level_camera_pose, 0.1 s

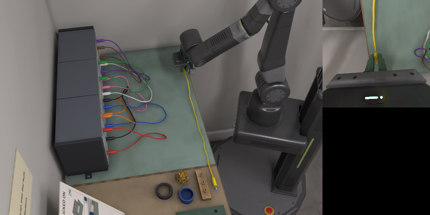R 87 1076 1120, -8 94 33, -97 0 -24, 10. Base. Camera 1130, -1 77 64, 100 1 0
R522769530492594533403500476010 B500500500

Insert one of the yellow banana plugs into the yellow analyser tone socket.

R517758537487594532408501460000
